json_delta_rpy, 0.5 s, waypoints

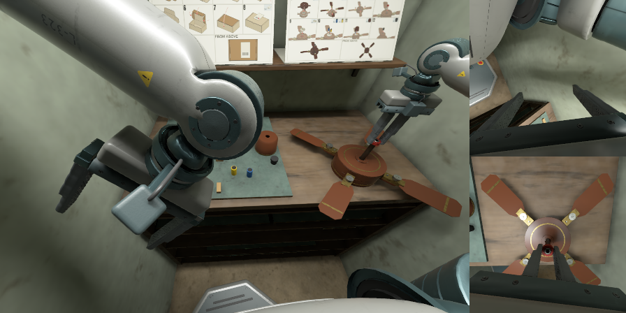R 477 -588 167, 0 0 -100, -31 -95 0, 28. L 276 147 290, 2 71 -70, 30 67 68, 128. Base. Camera 132 -19 560, 67 -13 -73, -19 -98 0

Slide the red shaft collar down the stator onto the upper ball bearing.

{"right": {"position": {"x": -0.8, "y": -0.5, "z": -70.1}, "grip": 0.00}, "left": {"position": {"x": 0.1, "y": -0.2, "z": 0.0}}, "base": {"forward": -0.1, "left": 0.1, "turn_left": 0.0}}
